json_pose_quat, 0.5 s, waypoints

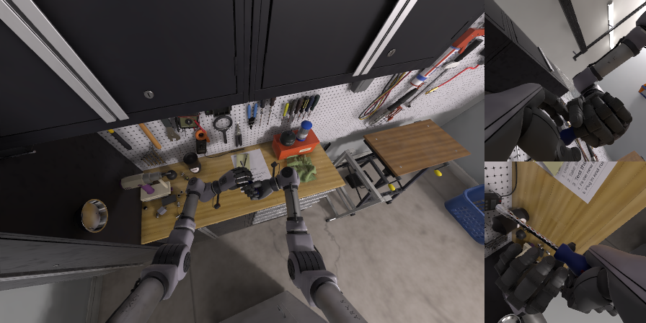R 483 6 1132, -23 95 23, 3 24 -97, 0, tips 19 63 106, 21 39 65, 5 38 65, -11 33 58, -27 36 53. L 532 -30 1115, 25 -90 -34, -13 32 -94, 42, tips 15 -18 124, 23 -75 125, 5 -75 125, -13 -76 122, -34 -75 109. Base. Head 0 60. Camera 227 0 1825, 50 0 -87, 0 -100 0
{"right": {"position": [0.483, 0.006, 1.132], "rotation": [0.782, -0.612, -0.099, 0.058], "gripper": 0.000, "thumb": [0.019, 0.063, 0.106], "index": [0.021, 0.039, 0.065], "middle": [0.005, 0.038, 0.065], "ring": [-0.011, 0.033, 0.058], "little": [-0.027, 0.036, 0.053]}, "left": {"position": [0.532, -0.030, 1.115], "rotation": [0.069, -0.126, 0.810, -0.569], "gripper": 0.042, "thumb": [0.015, -0.018, 0.124], "index": [0.023, -0.075, 0.125], "middle": [0.005, -0.075, 0.125], "ring": [-0.013, -0.076, 0.122], "little": [-0.034, -0.075, 0.109]}, "base": [0.000, 0.000, 0.000], "head": [0.001, 1.046]}

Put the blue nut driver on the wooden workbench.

{"right": {"rotation": [0.782, -0.613, -0.103, 0.052], "thumb": [0.025, 0.084, 0.087], "index": [0.021, 0.035, 0.064], "middle": [0.005, 0.042, 0.060], "ring": [-0.011, 0.034, 0.056], "little": [-0.027, 0.037, 0.052]}, "left": {"position": [0.533, -0.035, 1.114], "rotation": [0.072, -0.131, 0.810, -0.568], "gripper": 0.040, "thumb": [0.015, -0.020, 0.124], "index": [0.023, -0.074, 0.125], "middle": [0.005, -0.073, 0.125], "ring": [-0.014, -0.074, 0.122]}, "head": [0.001, 1.045]}
